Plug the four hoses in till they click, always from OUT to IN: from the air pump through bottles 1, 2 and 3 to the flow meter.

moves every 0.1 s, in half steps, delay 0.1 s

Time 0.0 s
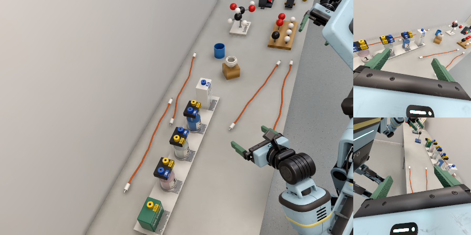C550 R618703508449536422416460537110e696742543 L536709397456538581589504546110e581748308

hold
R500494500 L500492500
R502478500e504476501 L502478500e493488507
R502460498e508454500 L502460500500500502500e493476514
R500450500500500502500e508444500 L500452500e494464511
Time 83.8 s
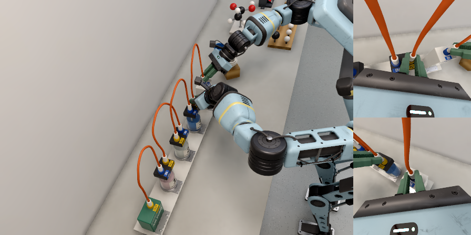C550 R504734496427564476469501595014e611692545 L492734466446565554571501570014e541684364

R496518503500502498500
R496506503500502500500 L500496500500500500500
R494498501500502502500 L500492500e502490498
Le502486500
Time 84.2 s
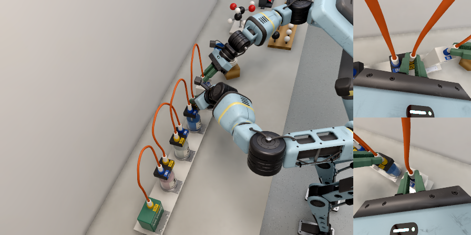C550 R504734496426563476469501595014e612692546 L492734466446565554571500570014e541684363

R494496501498500502500
hold
hold
R496500501 L500496500
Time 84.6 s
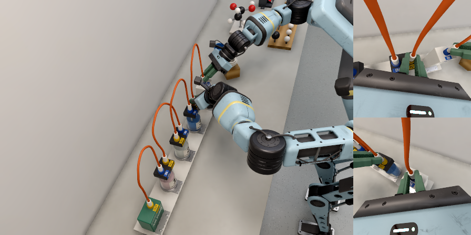C550 R504734496427564476469501595014e612692546 L492734466447565554571500570014e541683364

R496502501500500500510 L500500500500500500510
hold
hold
hold
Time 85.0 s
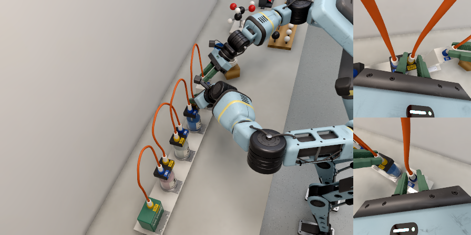C550 R503734496427564476469501595024e612692545 L492733466447565554571500570024e541682364

R502500502498500500503 L503504495500500500503
R515496505500500502500 L513498485
R533492510501502504508 L526492475502500500508
R551488512 L540488465
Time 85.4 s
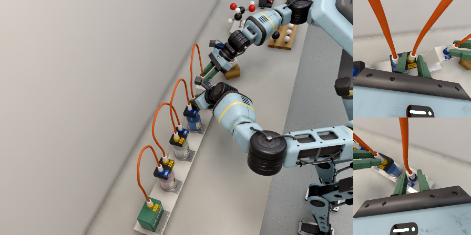C550 R504734497427563475469501595027e613692547 L493733465447565554571500570027e542683362

R564486512500500500509 L549486458500500502509
R571482506e547482542 L558484454e515490444
R573480500e546478538 L562482455e518486447
R568478495e538486529 L560478462
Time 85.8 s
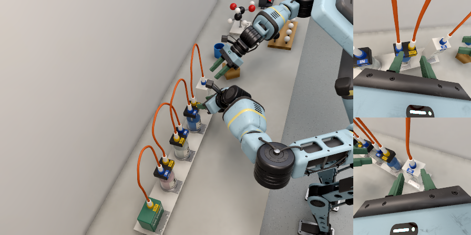C550 R517731499425562476470501595044e622690556 L503730456446564555571501570044e545682351

R559478490e533490524 L551480469
R545484489 L539482480
R531488492 L530488486
R513492495 L515492493
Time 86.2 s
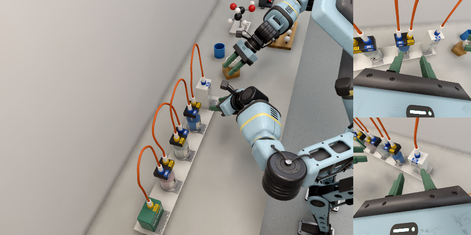C550 R531726497426562476470501595044e629687561 L515725449446564555571501570044e548680343

hold
R500502498 L500502500
hold
hold
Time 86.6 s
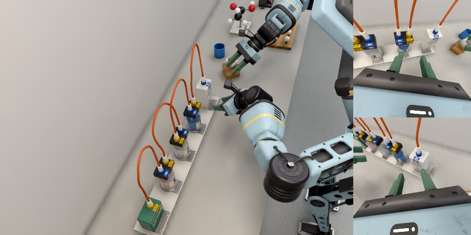C550 R532725496426562476470501595044e630687562 L517724448446564555571501570044e549680342

R500500500
hold
hold
hold
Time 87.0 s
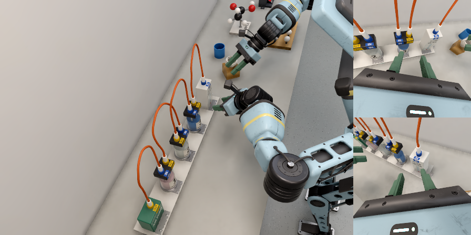C550 R532725496426563476470501595044e630687562 L517724448446564555571501570044e549680342

hold
hold
hold
hold
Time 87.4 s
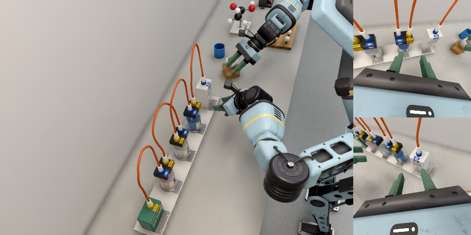C550 R532725496426563476470501595044e630687562 L517724448446564555571501570044e549680342

done
